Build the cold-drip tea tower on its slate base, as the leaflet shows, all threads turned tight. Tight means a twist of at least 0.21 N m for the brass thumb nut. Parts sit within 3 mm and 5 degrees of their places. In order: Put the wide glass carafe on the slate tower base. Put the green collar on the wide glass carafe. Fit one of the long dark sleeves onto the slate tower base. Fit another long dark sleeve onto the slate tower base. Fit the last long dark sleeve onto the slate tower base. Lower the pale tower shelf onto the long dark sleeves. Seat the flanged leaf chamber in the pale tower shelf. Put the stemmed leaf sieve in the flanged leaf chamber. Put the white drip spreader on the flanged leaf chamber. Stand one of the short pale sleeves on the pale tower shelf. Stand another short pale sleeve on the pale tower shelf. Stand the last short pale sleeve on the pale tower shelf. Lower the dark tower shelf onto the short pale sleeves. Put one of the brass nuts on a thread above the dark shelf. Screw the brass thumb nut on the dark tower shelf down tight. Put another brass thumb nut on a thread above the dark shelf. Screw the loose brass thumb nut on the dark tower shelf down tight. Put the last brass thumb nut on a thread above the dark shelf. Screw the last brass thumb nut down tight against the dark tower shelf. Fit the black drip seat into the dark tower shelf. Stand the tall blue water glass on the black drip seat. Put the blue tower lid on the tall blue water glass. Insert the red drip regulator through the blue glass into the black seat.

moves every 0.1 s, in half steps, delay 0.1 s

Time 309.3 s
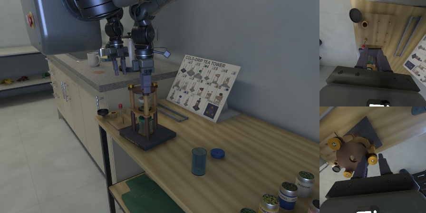C522 R485581481500600500540500408034e538476445 L450581548508598485588500547029e391486601

R500498500500392500500
R500500500500392500500
R500500500500390500500e492484506
R501500502500390500500
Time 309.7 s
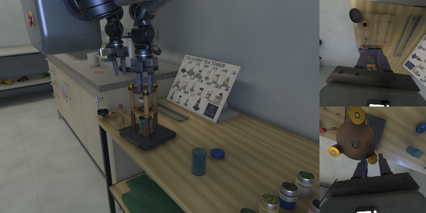C522 R485581481500600500598500478034e537472447 L450581548508598485588500547029e391486601

R500500500500390500500
R500500500500390500500e493484503
R500498500500390500500
R500500500500392500500
